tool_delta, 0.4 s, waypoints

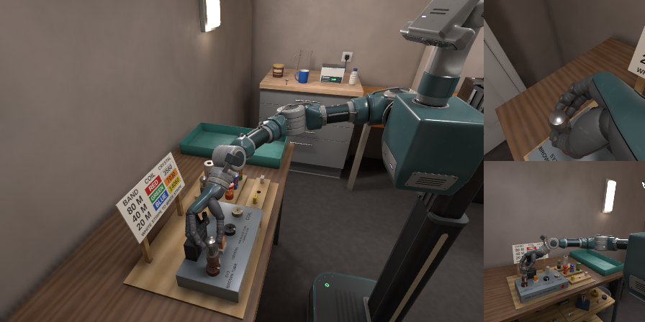R -75 498 419, 27 70 -67, -94 3 -35, 23, tips 16 26 124, 24 65 125, 6 64 125, -10 43 56, -22 41 51. Base. Camera 668, 0 54 84, 100 0 0

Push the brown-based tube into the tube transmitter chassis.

R495501506498500498485t501512497i498494498m501494498r500500500l500500500 B500500500
